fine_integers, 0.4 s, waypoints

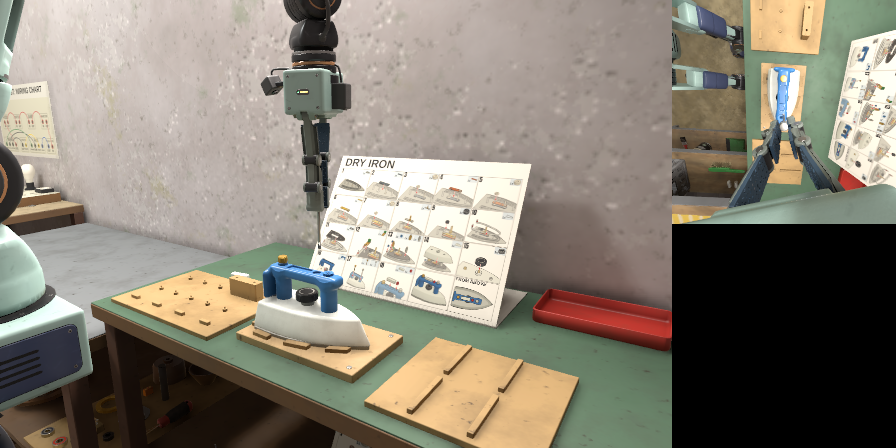R 433 -159 1080, 0 1 -100, 93 36 1, 13. Base. Camera -101 -629 1204, 75 62 -23, 63 -78 -2
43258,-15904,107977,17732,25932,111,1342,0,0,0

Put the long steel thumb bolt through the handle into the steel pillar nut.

42885,-18035,105061,15129,27416,65,0,3,-36,0
